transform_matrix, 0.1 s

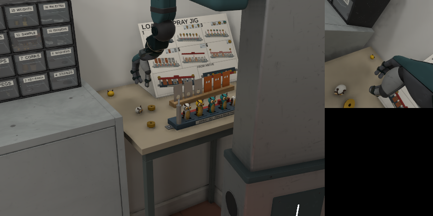R 514 203 91, 1 -2 -100, 91 41 0, 34, tips 15 22 125, 24 71 126, 6 71 126. Base. Camera -693 450 551, 88 -23 -42, -26 -96 -2
matrix: -0.407 0.913 0.008 0.514 0.913 0.407 -0.019 0.203 -0.021 -0.001 -1.000 0.091; gripper: 0.034; thumb: 0.015 0.022 0.125; index: 0.024 0.071 0.126; middle: 0.006 0.071 0.126
base: 0.000 0.000 0.000

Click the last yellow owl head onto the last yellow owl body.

matrix: -0.431 0.902 0.007 0.554 0.902 0.431 -0.011 0.239 -0.012 0.002 -1.000 0.076
